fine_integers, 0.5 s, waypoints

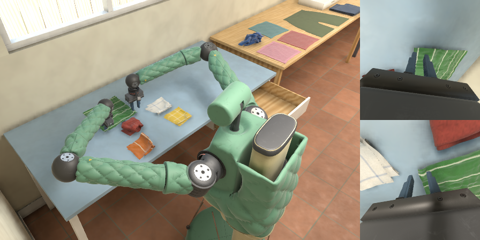R 799 -63 855, 5 -1 -100, 19 98 0, 34. L 821 179 852, 36 -5 -93, 92 -12 37, 19. Base. Camera -353 895 2031, 48 -58 -66, -78 -63 -1
79941,-6305,85524,2954,30800,-55,3420,82093,17884,85217,21306,18718,3467,1851,0,0,0

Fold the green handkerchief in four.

82257,-6259,87331,8456,30035,33,3420,83672,17272,87270,21990,19286,2591,2351,-6,2,0
